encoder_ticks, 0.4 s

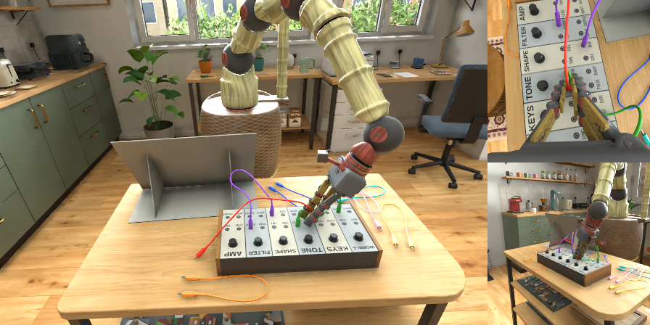R joints -26 45 27 66 -28 64 -40, 636 171 89, -7 -50 -86, -99 12 1, 10. Torso joints 246. Base. Camera 1210 -8 576, -88 1 -48, 3 100 -4
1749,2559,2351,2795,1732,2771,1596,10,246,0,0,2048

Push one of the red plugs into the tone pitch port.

1758,2549,2363,2809,1743,2734,1593,1,245,0,0,2048
